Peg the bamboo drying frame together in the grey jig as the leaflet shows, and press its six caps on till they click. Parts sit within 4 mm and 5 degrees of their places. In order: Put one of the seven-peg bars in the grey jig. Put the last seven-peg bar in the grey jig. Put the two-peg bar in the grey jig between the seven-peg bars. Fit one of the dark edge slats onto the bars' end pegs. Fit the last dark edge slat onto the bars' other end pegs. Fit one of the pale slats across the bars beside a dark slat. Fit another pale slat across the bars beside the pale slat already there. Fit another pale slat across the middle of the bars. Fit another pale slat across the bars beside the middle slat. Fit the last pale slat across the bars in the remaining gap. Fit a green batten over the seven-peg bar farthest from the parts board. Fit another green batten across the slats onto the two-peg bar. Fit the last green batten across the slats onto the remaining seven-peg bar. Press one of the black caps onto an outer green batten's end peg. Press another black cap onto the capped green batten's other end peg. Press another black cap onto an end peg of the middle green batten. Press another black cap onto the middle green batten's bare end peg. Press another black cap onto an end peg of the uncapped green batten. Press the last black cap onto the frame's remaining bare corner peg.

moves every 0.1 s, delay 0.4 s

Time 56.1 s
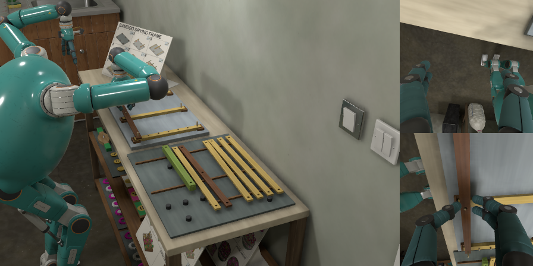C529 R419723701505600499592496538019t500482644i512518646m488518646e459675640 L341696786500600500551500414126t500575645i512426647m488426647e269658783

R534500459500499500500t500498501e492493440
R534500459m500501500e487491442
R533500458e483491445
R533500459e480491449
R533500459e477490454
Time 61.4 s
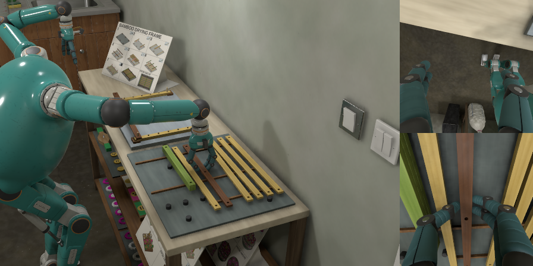C529 R501737601504600500591496540017t500482645i512517646m488516647e434663566 L341696786500600500551500414126t500575645i512426647m488426647e269658784

R500482500
R500472501
R498465509
R495464522
R492472536
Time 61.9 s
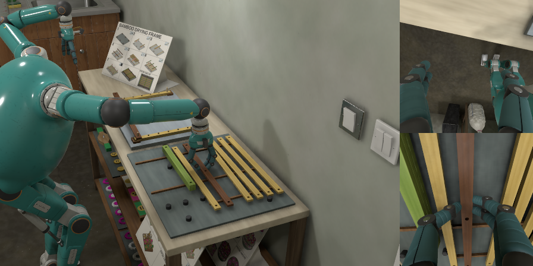C529 R501735601504600500591496540016t500484645i512517646m488516646e433662566 L341696786500600500551500414126t500575645i512426647m488426647e269658784

R490485546e514503513
R489495550e519508517
R489498552e520511519
R489502551e521513522
R490500552e522510527
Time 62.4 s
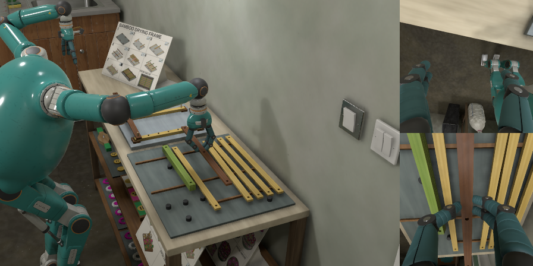C529 R498719616504600501592496540016t500484645i512517646m488516646e437662569 L341696786500600500551500414126t500575645i512426647m488426647e269658784

R489500552
R489500552
R489500552
R489500552
R489500552500501500500
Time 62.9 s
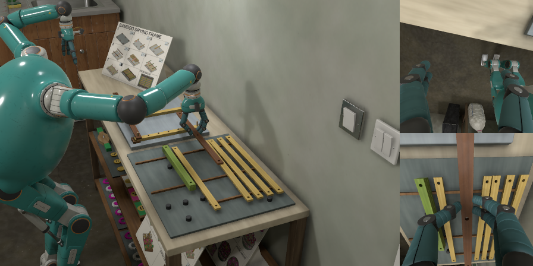C529 R492718644504600500592496540016t500484645i512517646m488516646e448668582 L341696786500600500551500414126t500575645i512426647m488426647e269658783

R490500552e514504543
R489500552
R489500552
R489500552
R489500552
